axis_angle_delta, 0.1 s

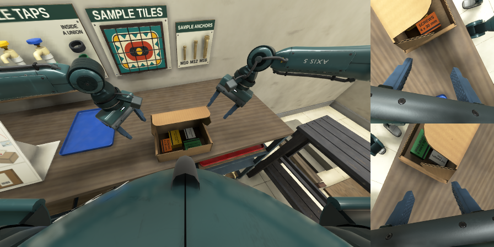R 463 -130 977, 0 38 -92, 55 77 32, 68. L 382 178 968, 8 -18 -98, -87 46 -16, 70. Base. Head 0 50. Camera 106 0 1314, 64 0 -77, 0 -100 0

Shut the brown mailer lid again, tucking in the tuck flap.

right position: 1.2 1.6 0.9; rotation: 0.00 0.50 -0.87 4.0; gripper: 7.1
left position: 2.7 -1.2 1.6; rotation: -0.87 -0.43 0.24 10.4
